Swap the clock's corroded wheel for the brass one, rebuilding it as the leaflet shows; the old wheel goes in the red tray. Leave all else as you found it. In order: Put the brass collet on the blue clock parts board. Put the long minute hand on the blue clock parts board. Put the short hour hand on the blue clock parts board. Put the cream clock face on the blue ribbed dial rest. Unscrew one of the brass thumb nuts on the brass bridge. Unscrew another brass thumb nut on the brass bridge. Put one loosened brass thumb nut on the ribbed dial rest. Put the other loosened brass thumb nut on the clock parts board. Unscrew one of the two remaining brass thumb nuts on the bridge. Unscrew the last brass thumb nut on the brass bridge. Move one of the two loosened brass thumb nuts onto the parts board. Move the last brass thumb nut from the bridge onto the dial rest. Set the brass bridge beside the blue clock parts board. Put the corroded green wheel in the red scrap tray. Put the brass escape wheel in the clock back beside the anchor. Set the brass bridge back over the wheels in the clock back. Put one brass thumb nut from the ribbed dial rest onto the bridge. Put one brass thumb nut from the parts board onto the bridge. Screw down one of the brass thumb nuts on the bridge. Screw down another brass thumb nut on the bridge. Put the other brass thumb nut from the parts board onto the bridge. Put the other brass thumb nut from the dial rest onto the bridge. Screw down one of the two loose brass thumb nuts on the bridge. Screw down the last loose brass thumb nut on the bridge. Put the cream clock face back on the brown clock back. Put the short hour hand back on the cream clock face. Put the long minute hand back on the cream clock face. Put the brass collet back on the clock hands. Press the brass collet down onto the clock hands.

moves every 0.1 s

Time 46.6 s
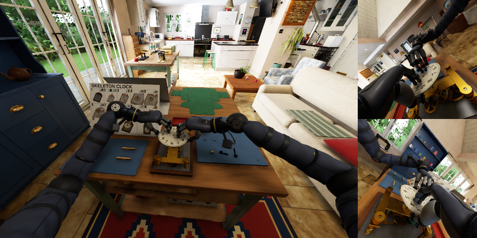C537 R506595343452586515418450527027t515525625i524568625m506568626r490540566l479539560e612583286 L483596353550586501414550499029t515475625i524432625m506431625r490459566l478461560e407606294

Rt501514497i499495499m500494498l501500497
R497508500t501512497i499496499m500495498r500500497 L498507499
R484508500t501512497i499496499m499494498r500500497l501501497 L484507499t501496499
R468508499t500511497r500500497 L469506498
R458508498t501510498i500497500m500495499r500500497l500500498 L458506498t501495499
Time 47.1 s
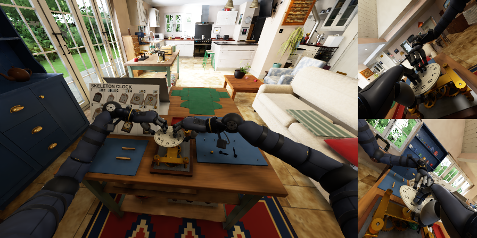C537 R499595343452586515418449527024t515528624i523566625m506567624r490540561l479540555e608583289 L476596352550586501414550499030t515477625i524432625m506431625r490459566l478461560e403606292

R455508499r500500497l500500498e472496523 L455507498
R455508499e469495523 L456507498t502494499
R456508498t500508498i500498499m500497499r500501498l500501498e467495522 L457506499
R456508498t500506499i500500499m500499500l500501498 L456506499t502493499
R455508499t500505499i500501500r500502499l500501499 L455507498
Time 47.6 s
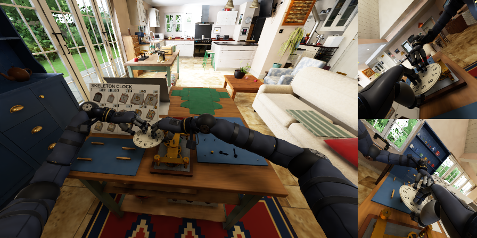C537 R478595343452586515418450527024t515527624i524566625m507567624r490541558l479541553e592581301 L456596352551586501414551499030t515477624i524432625m506431625r490459566l478461560e394603286

R455508498t500504499m500500501r499501500l500500501 L455507498t501493499
R456508498t500506499r499501501 L456507498
R457512498t500506499m500499500 L458512498t501493499
R459519498t500505499r500500501 L460519498
R467531499t500504499r500500501l501500501 L467530498
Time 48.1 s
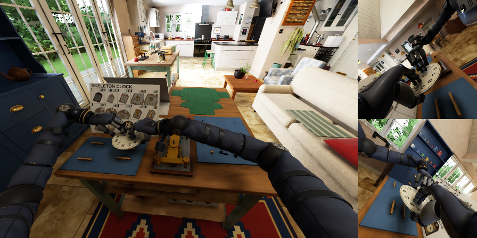C537 R453598342452587515418450527025t515526625i524566625m506567624r490542558l478541553e571583307 L430598351551586501414551499029t515475624i524432625m506431625r490459566l478461560e387599281

R476541499i500501500m500500501r500499502l501499502 L476540499e495502491
R486547500t500504499 L486546499
R493548500t500506499 L493547499
R497541500t500508498i500499500m500499500 L498541500
R498533499t500509498r500501498l500501498 L499533500
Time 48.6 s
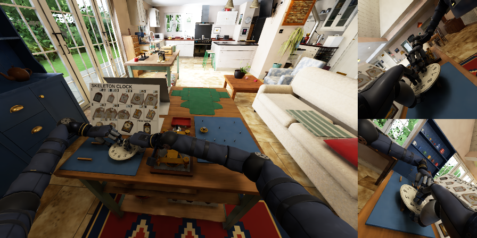C537 R445617342452586515418450527026t516525625i524567625m506566625r490541561l479540555e564593304 L423617351551586501414551499028t515474624i524432625m506431625r490459566l478461560e387603278

R499523500 L500523500500500501500
R500516500t500509498i500498500m500498500r500501498 L501516499t500495499
Rt500510498r500501498l500501498
Rr500501498
Rt500509498r500501498 Lt501496499
Rt500507499i500499500m500499500
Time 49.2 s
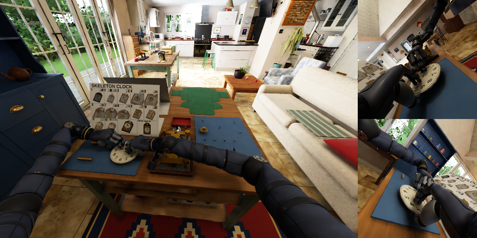C537 R445621342452586516418449527025t516526624i524567625m506567625r490543557l478542551e564596303 L422621351550586501414550499028t515474624i524432625m506431625r490459566l478461560e388604278

Rr500499500 Lt501500500i500497500m501497500
R499507500t500504499i499500500m499500500r500499502l500500501 L501507500m501496500
Rt500500499i500502500m500502500r500500504l501498505 L501506501t501501500
R500507500t500498500i500503500m500503501r500498508l501498507 L499506501i500499500m500499500
R503507499t500497500m500504501l500499503e504495502 L497507501t502500500
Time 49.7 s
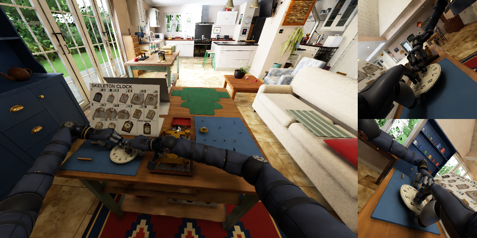C537 R445621342452586515418450527028t515525624i523569625m506569625r490541563l479540557e564595303 L422621351550586501414550499033t515476624i524428625m507427625r490459566l478461560e388604278

R506506498i501503500r500499504l500500502e507497501 L494507501t501500500
R508506498i500501500r500500502l500500502e507500499 L493507502t501501500
R507507498t500497500e507501498 L493507502t500501500
R507507499 L494507502t499501500
R505504498m500499500l501499501 L496505502t499501500
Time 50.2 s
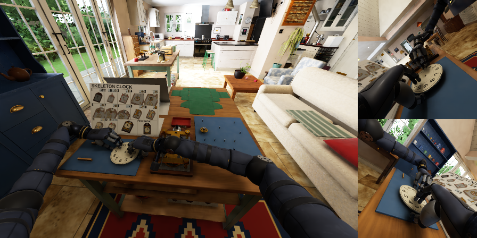C537 R449621341453587515418450527033t515523624i523571625m506571625r490540566l478540559e567595303 L419621352550586501414550499034t516477624i524428625m507428625r490459566l478461560e388602279

R503500499 L497501501
R502496500t500500501 L498496500
R501491500500500498500t500501500 L499490500500500502500
R499480500497500489500 L502479500500500512500
R497470501493500479500 L504471500500500522500
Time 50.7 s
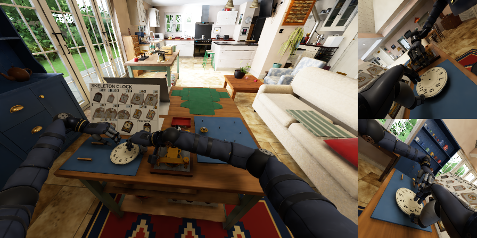C537 R449611341462592513413460529032t515523624i523571625m506570625r490540566l479539560e567589306 L418611352540592501408540499035t515478624i524428625m507428625r490459566l478461560e386599280

R496468501492500476500 L503469500500500525500
R497474500493500478500 L503474499499500523500
R498487500496500486500 L502487500499500514500
hold
R501507500
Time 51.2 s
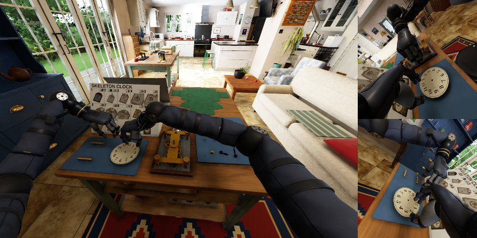C537 R449600341487599504406486531032t515523624i523571625m506570625r490540566l479539560e555569311 L418600352514599500401514499035t515478624i524428625m507428625r490459566l478461560e384590285

hold
R503506501500501500500t500502500i500498500m500499500 L502506499t500497500i500503500m500504500e497498498
R514503506499507500500t500504500i500499500m500498500l500500499e512493501 L514503494501504501500t500496500i500502500m500503500r500500499e495494498
R528500512498514499500t500501500i500499500m500499500l500501500 L527500489501507502500t500498500i500502500e497494500
R540500517498518498500t500505499i500498500m500497499r500500499l500500499 L539500484501510503500t500495499i500503499m500503499
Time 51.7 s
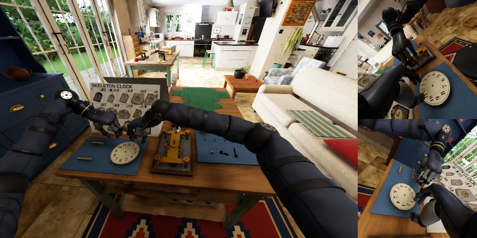C537 R455599343488599504410487541028t515526624i523569625m506569625r490540566l479539559e560567312 L424599350513599500401513504029t515475624i524430625m507430625r490459566l478461560e383588285

R546502520498520498500t500499500i500499500m500501500r499500500l500500501 L544503482501511503500t500501500i501500500m500501500
R547505521498521498500m500501500r500500501l500500501 L545505482500512502500t500501500i500500501r500500501
R547508521498522498500r500500501l500500501 L545507482500512502500i500499501e510501511
R547508521497522497500 L545508481501512503500e508497511
R547508521497521497500l500500499 L545508481501512503500e512500513
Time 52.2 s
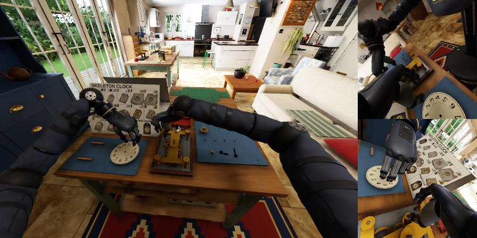C537 R483597355494600503435494575028t515525624i523568625m506569625r490540567l478539560e576564310 L450598339506600500404506528028t515475624i524431626m507432625r490460566l478461560e388588290

R546508521498521497500 L545509481500512502500
R546510520498521497500 L545510482500511502500
R545512520498521498500e518497494 L543511482501511502500
R542513519498519498500e516497494 L540512483501510502500
R534512515498516498500e511496496 L532512486500508502500
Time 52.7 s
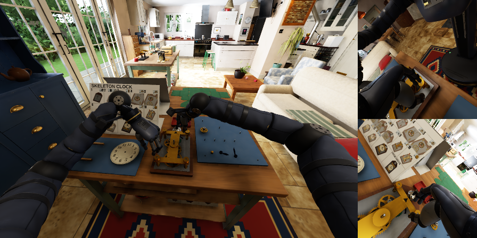C537 R506600366498600501466499594029t515525624i523568625m506569625r490540567l478539559e587563306 L472600330501600500411501546028t515475624i524431626m507432625r490459566l478461560e399592298

R525512511499512498500 L523511490500506501500
R513510506499506499500 L512510495500504501500
R505507503500502499500
hold
hold
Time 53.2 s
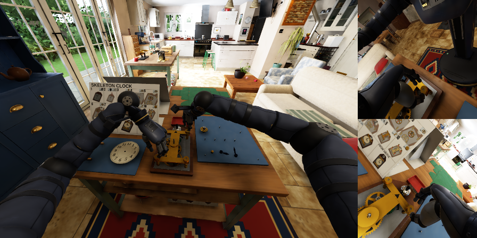C537 R512599368500600500474500597029t515525624i523568625m506569625r490540567l478539559e589561305 L477600328500600500414500550028t515475624i524431626m507432625r490459566l478461560e404592302

L500507500
hold
R500509499 L500508500
R500515499 L501514500
R500521500 L501521500
R499523500 L501523500
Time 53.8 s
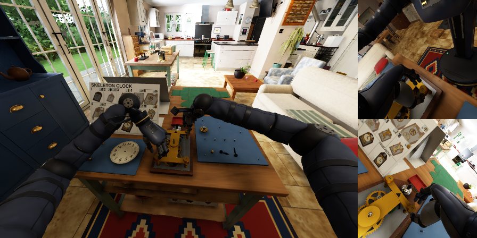C537 R512602368500600500474500597029t515525624i523568625m506569625r490540567l478539559e589563305 L477602328500600500414500550028t515475624i524431626m507432625r490459566l478461560e404593301

R499521500 L500521500
R500517499 L500516500
R500512500 L500513499
hold
R500508500
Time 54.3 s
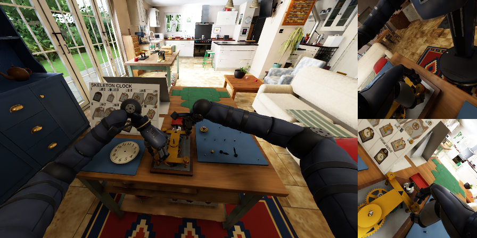C537 R511607368500600500474500597029t515525624i523568625m506569625r490540567l478539559e589565305 L477607328500600500414500550028t515475624i524431626m507432625r490459566l478461560e403595299

hold
hold
L500507500500499499500t500497501i500506500m500504500
R500507500500501500500 Li500507500m500505500
R500507500500503500500 L500507500500498500500t500496500i500507499m500505500
R500507500500506500500 L500507500500495500500t500494500m500505500
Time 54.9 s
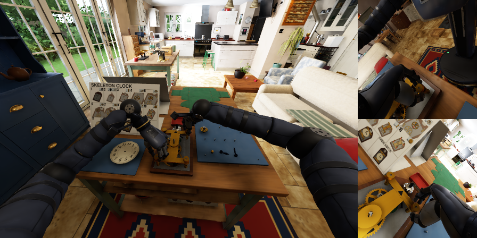C537 R511607368500600500475500597029t515525624i523568625m506569625r490540567l478539559e589565305 L477607328501600500413501549021t515473625i524436626m507436625r490459566l478461560e403595299

R500507500500514500500 L500507500500487500500t500497499m500501499
R500507500500524500500 L499507500500479500500t500493498i499505499m499502499r500500498l501500499
R499507499499536500500e472496510 L499507500500468500500t501489496i498507498m499504498r500500497l501500497
R499507499499547500500e462496512 L500507500500459500500t502487496i498508498m500505498r500500497
R499508500500552499500e453498512 L500507499501455500500i498509498m500505498r500500497l501500497
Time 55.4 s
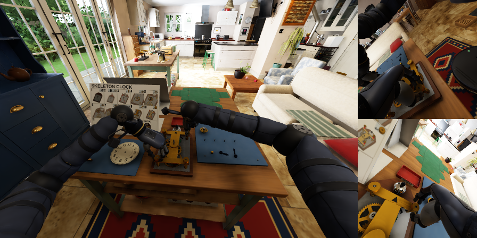C537 R511608368499600499519501598029t515525624i523568625m506569625r490540567l478539559e578565309 L477608328500600500401500512017t514470624i524437626m506438625r490460564l479461558e395597292

R499508500500553499500e449499510 L500507499500454500500t503488497r500500497
R499507500500553499500e449485507 L500507500500454500500t504486496i498510497m500505498r500500497l501499498
R500508499500552499500e448477505 L500507499500453500500t504484495i498511496m500506497r500500497l500500498
R500506500500548499500e451484501 L500507499500453500500t504482495l500500498
R500506500500540499500 L501507499500454499500m500507498r500499497l500500498
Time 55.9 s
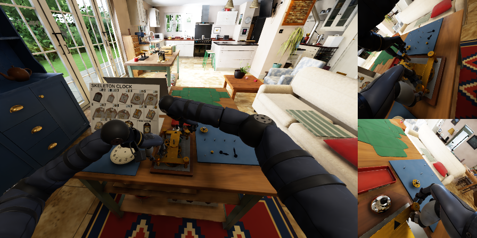C537 R511608368499600500594500533029t515525624i523568625m506569625r490540567l478539559e552559312 L477608328500600500431500427016t514469624i524438626m506439624r491460559l479461554e392598288

R500507500500524499500 L501507499500454500500i498512496l500499498
L501507499499454500500e529500524
R501507500 L502507499499458501500t505483495m499507497r499499498l500499499e524486529
L502507499500465501500e519476528
L501507500500479501500e512482519
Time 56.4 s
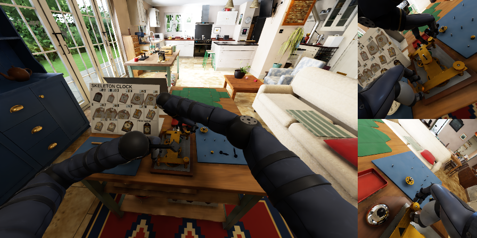C537 R511608368500600500599500512029t515525624i523568625m506569625r490540567l478539559e545560311 L477608327501600501502501400015t513469624i524438626m506439625r490458556l479459551e403596299

Lt506482494r500498499l500499499e505492508
R501506499 L501507500
hold
hold
R501508500500500501500t500503500i500497500m500497500 Lt504486496i498509497m500505498e500496502
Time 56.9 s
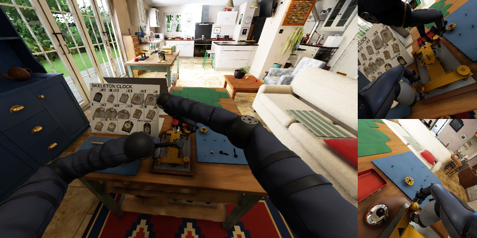C537 R512608368500600500599500512029t515525624i523568625m506569625r490540567l478539559e546560311 L477608328501600501509501400015t514470624i524438626m506440625r490457555l478458550e405594301

R502508499500499501500t500504500i500496500m500496500 L501507500499501500500t501495499i499503499m500502499
R502507499499497500500t500504500i500496500m500496500 L501507500500503500500t500501500i500499500m500499500e494491501
R501507499499494500500t500504500i500496500m500496500 L501507500500507501500t500502500i500498500m500498500e489486500
R499507500500484500500t500499500i500496500m500496500 L501507499500516501500t501503500i500497500m500497500e480482495
R500507500501473500500t500502500i500499500m501500500r500500499e528488501 L500507499499527500500t501504500i500496500m500496500
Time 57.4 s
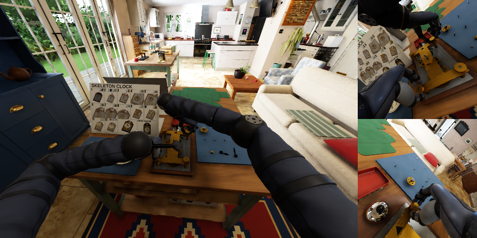C537 R512608367500600499598500520020t516529624i524564625m506563625r490540567l478539559e550559312 L477608328500600501501501400020t514472624i524436626m506437625r490457555l478458550e400588300

R500507500501458501500t500509498i499496499m500498499r500500498l501500499e540481501 L500508499499541500500i500495500m500494500r500502504l501502502
R500507499500447501500t501516495i499493497m500495497r500500497l501500497e550484498 L499508499500553500500r500501503l500502505
R501507499499445500500t501517494i499492497m499492496r500500497e553495494 L499507500500555499500r500502506l500501504e467482474
R502507499500448500500t500517495i499491498m500491497r500500497l501500497 L500506501500552499500l500501506e476470485
R502506499500450501500i499491498r500500497 L500506501500550499500r500500502e487471495
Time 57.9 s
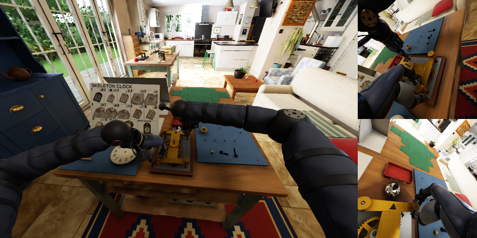C537 R512608367500600499543500590016t517532624i524563625m506563624r490540563l479539556e574554310 L477608327499600500421499439029t515476624i524431626m506431625r490459562l478461556e383578289

R501506499500451501500t498515495m500491497r500500497l501501498 L499506501500548499500r500500502
R501507500500452501500i498490497r500500497l500500498 L499507501500547499500t500499500r500500502l501500502
R501507500500453501500 L500507501500546499500
R501507499500454501500m499490496r500501497l500500498 L501507500500545499500r500500502
R501507500500456501500 L501507500500544500500
